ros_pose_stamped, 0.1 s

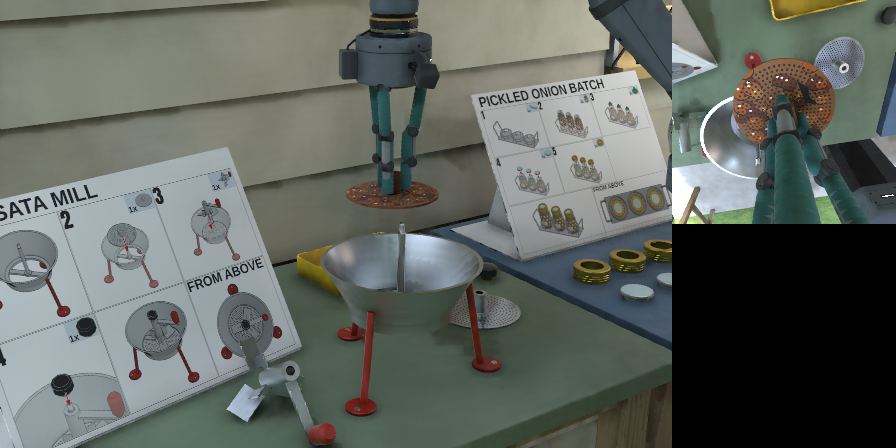R 494 353 230, -1 0 -100, 59 -81 -1, 21. Base. Camera -533 1088 616, 80 -50 -34, -53 -85 0
pose: {position: {x: 0.4939, y: 0.3529, z: 0.2301}, orientation: {x: -0.951, y: -0.308, z: 0.005, w: 0.003}}
gripper: {position: 0.0215}
base: {forward: 0.0000, left: 0.0000, turn_left: 0.000}

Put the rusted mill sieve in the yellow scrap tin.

pose: {position: {x: 0.5375, y: 0.3302, z: 0.2081}, orientation: {x: -0.951, y: -0.308, z: 0.001, w: 0.002}}
gripper: {position: 0.0139}
base: {forward: 0.0000, left: 0.0001, turn_left: 0.000}
